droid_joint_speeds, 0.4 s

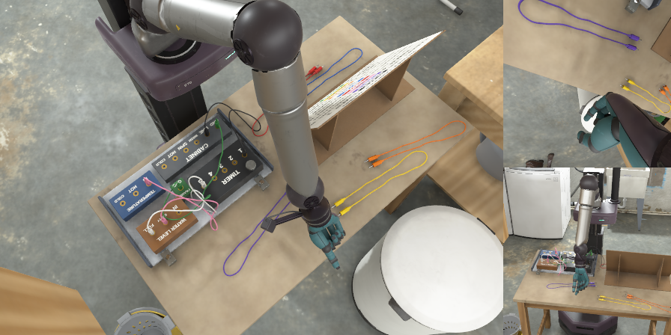R joints -5 62 -6 96 113 8 89, 632 -6 112, 87 -13 -48, -43 29 -85, 11, tips 15 29 124, 15 65 125, 6 43 74, -10 40 66, -21 39 59. Torso joints 865. Base. Camera 696 -234 1149, -33 21 -92, 63 77 -5

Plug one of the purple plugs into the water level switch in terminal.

[0.17, 0.10, 0.17, -0.16, -1.06, 0.56, 0.73, 0.89, 0.000, 0.000, 0.000, 0.000, 0.000, 0.000, 0.000, 0.000, 0.000, 0.000, 0.000, 0.000, 0.000, 0.000, 0.000, -0.001, 0.000, 0.000, 0.000]
